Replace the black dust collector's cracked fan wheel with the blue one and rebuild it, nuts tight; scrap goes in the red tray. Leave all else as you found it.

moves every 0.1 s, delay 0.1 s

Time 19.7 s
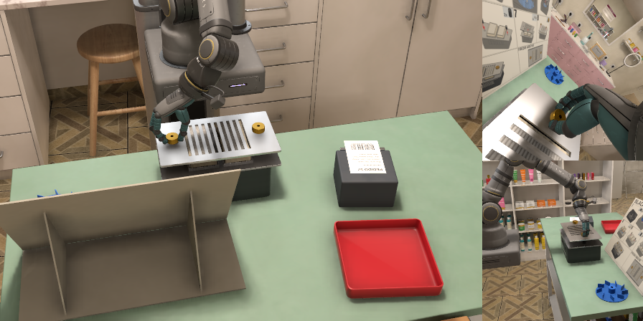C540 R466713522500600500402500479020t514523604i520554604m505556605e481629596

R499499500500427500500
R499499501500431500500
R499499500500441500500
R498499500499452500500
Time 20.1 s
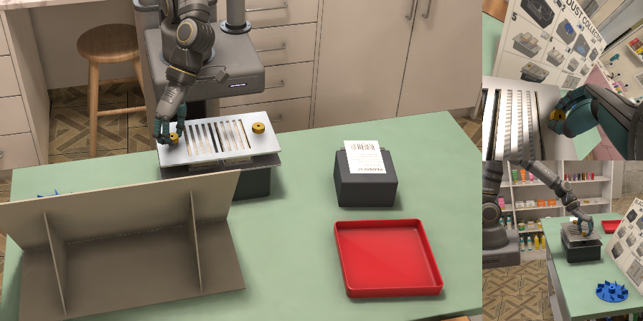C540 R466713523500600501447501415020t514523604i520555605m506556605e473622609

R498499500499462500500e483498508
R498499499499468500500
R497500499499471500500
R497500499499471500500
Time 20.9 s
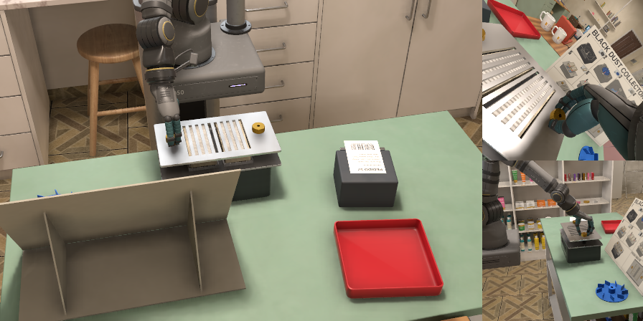C540 R466713523499600501522502403020t515524604i520555605m506557605e463621612

R499499497499448498500e462513480
R499499497500436498500
R499499497500428499500t498523491
R499499497500424499500
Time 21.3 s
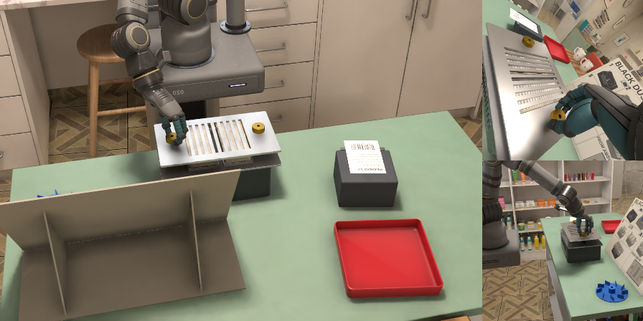C540 R466713523499600501572501431020t515523604i520555605m506556605e453625607

R499499497500423499500
R499499497500422499500
R499500497500422499500
R499500497500423499500
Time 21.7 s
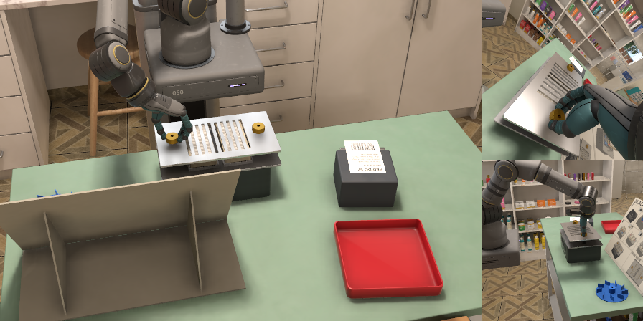C540 R466713523499600500600501509020t515523604i520555605m506556605e441636593

R499500498501423500500
R500500498501428500500
R501500498501449500500
R501499498501471500500
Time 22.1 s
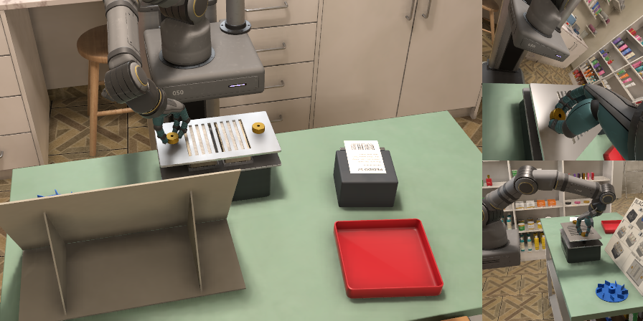C540 R466713523500600499562500579020t515524604i521556605m506557605e444649578

Rt497522491
hold
hold
Rt497521492
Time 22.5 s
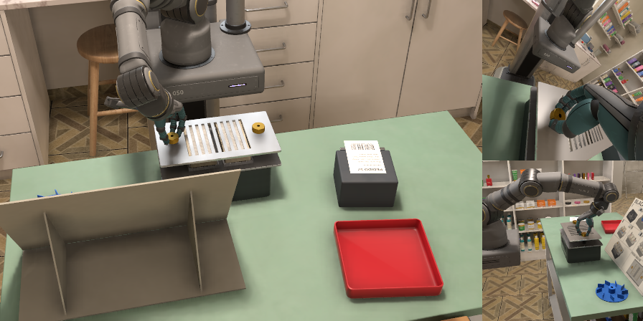C540 R466713523500600500548500588020t514524604i521556605m506557605e447653574

R501500499500502500500t498510497i499496499m499494498
R501500499500504500500t501500500i500501500m500499500
R501499499500514500500t500499500m500501500
R501500499500526500500t500499500i500502500m500502500
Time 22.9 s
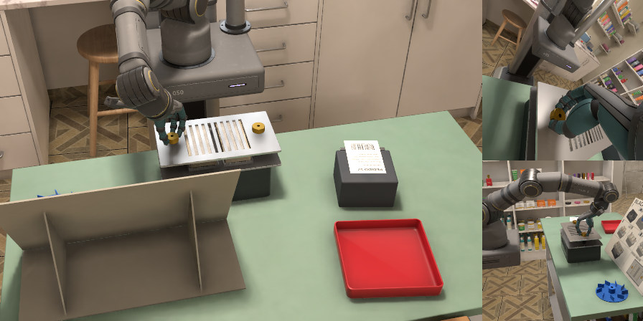C540 R466713523500600500549500587023t515523604i521557605m506558606e447653574

R500500499500544500500t499498500i500502500m500502500
R500499500500559500500t499497500i500503500m500503500
R500499500500570500500t499494500i499505500m500504500
R500499501500576499500t499495500
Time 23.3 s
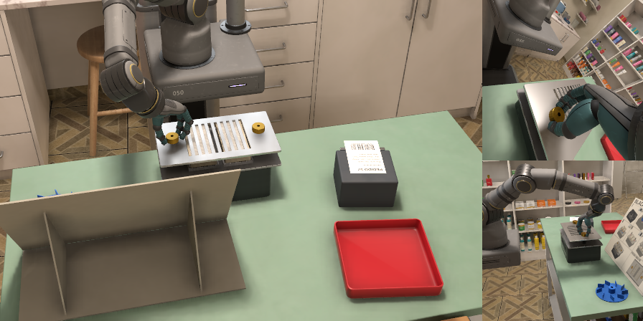C540 R466713522499600500584501555028t514520604i521560605m506561606e443648579

R499499500500578499500i499502500
R499499500500578499500
R498499500500578499500t499499500
R498500500500578499500
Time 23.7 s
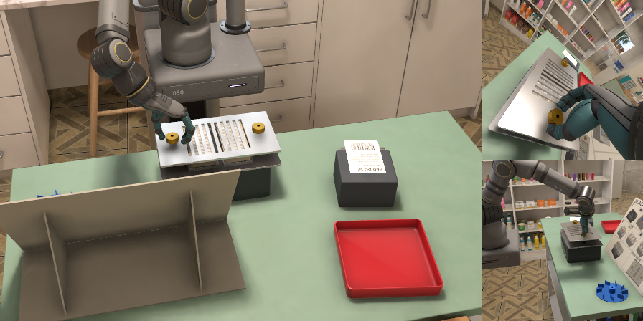C540 R467713522499600500597501475035t514516604i520563605m506564606e442634595

R497501501500579500500
R497501501500576500500
R498500501499564500500
R499499500498550500500
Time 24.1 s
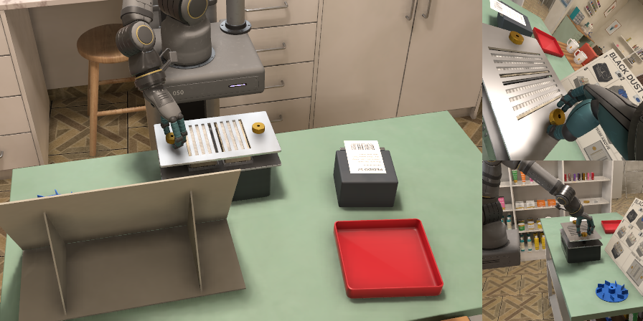C540 R466713523500600502545502411036t513515604i520563605m506564606e455624608

R500498499498538500500
R500498499499533500500
R501498499499531500500
R501498499499532500500
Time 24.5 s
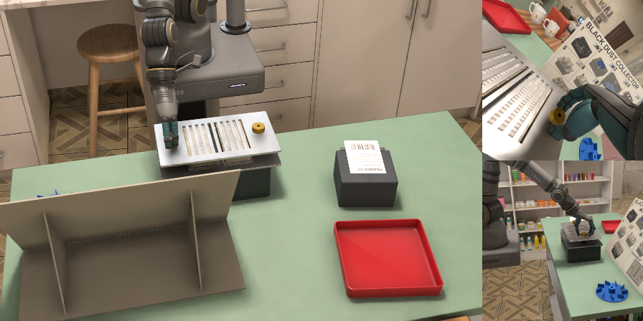C540 R466713523500600501503501400036t513515604i520563605m506564606e464621612

R500498499499533500500e519500500
R499498498499534500500
R499498497499534501500
R499498497499541501500
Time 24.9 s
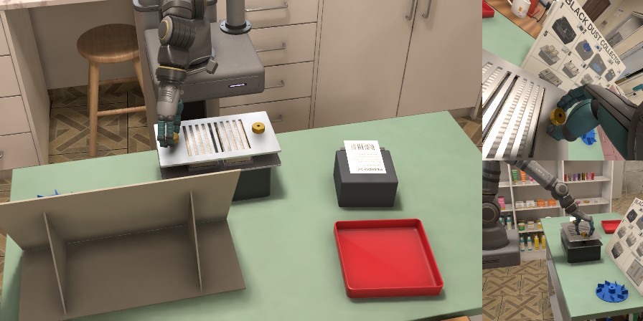C540 R466713523501600501468501405036t513515604i520563605m506564606e469621613

R499499498499553501500
R499499498499566501500
R500499499499573501500e534520463
R500499500499577501500
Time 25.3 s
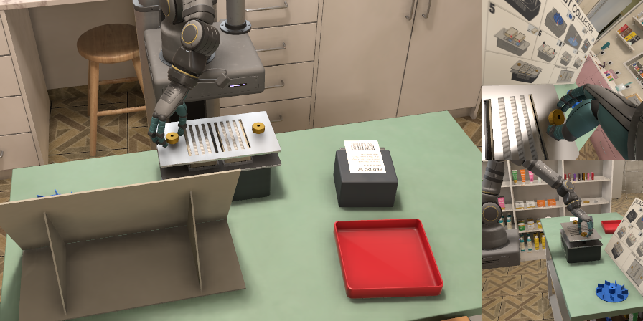C540 R466713522501600500421501439036t513515604i520563605m506564606e475623608

R502500501500577501500
R502501501500578500500
R502502501501577499500
R502502501501577499500
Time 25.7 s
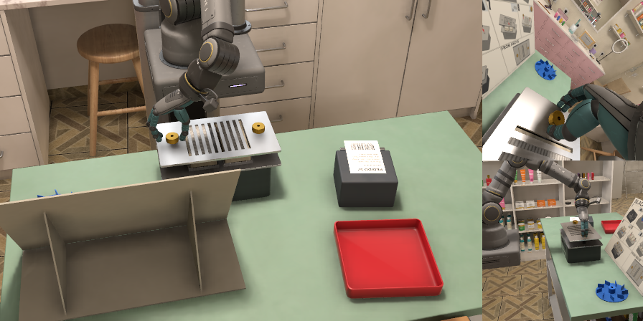C540 R465712522499600499402500519036t513515604i520563605m506564606e485631594

R502501501501577499500
R502501500501567499500
R501501500501544499500
hold
